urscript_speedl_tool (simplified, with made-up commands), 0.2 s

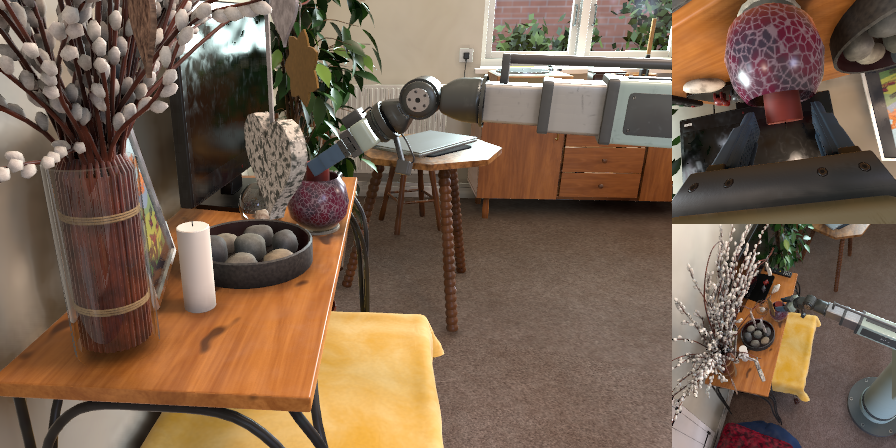R -25 245 1033, -78 57 28, -33 0 -94, 64. Camera 377, 0 34 94, 100 1 0

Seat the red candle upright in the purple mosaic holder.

speedl(in_tool([0.041, 0.001, -0.192, 0.00, 0.00, 0.00]), a=5)
rq_move(74)
